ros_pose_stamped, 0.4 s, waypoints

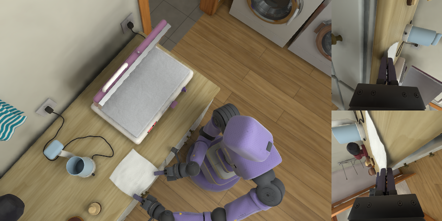R 412 -99 17, 85 -32 -43, -40 15 -90, 2. L 542 -49 16, 50 -76 -42, 23 -35 91, 2. Camera 378 -50 1214, -11 -24 -96, -89 46 -1
right_pose: {position: {x: 0.4116, y: -0.0987, z: 0.0170}, orientation: {x: -0.480, y: 0.696, z: -0.439, w: 0.304}}
right_gripper: {position: 0.0018}
left_pose: {position: {x: 0.5423, y: -0.0491, z: 0.0164}, orientation: {x: 0.806, y: 0.242, z: 0.152, w: 0.518}}
left_gripper: {position: 0.0018}

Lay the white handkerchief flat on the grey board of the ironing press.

right_pose: {position: {x: 0.4123, y: -0.0982, z: 0.1179}, orientation: {x: -0.479, y: 0.694, z: -0.442, w: 0.306}}
right_gripper: {position: 0.0000}
left_pose: {position: {x: 0.5422, y: -0.0483, z: 0.1179}, orientation: {x: 0.807, y: 0.239, z: 0.157, w: 0.517}}
left_gripper: {position: 0.0000}
